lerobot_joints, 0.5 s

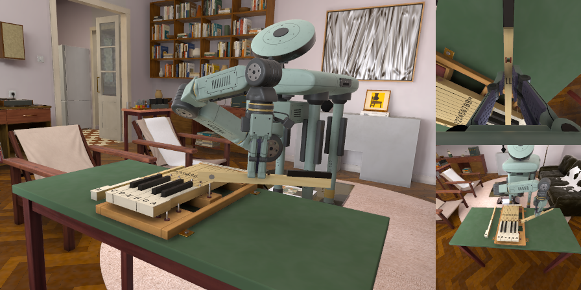R joints 28 116 -70 104 -60 102 -48, 593 222 1021, 1 -1 -100, 75 66 0, 14. Torso joints 591. Base. Camera 1246 670 1229, -73 -66 -18, -67 74 4
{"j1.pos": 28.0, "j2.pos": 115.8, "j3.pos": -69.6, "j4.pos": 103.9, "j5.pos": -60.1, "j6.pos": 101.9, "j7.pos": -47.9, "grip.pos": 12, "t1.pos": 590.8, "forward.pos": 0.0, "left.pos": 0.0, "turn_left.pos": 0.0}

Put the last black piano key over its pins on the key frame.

{"j1.pos": 40.1, "j2.pos": 117.0, "j3.pos": -67.1, "j4.pos": 109.1, "j5.pos": -56.1, "j6.pos": 102.1, "j7.pos": 5.2, "grip.pos": 0, "t1.pos": 590.4, "forward.pos": 0.0, "left.pos": 0.0, "turn_left.pos": 0.0}
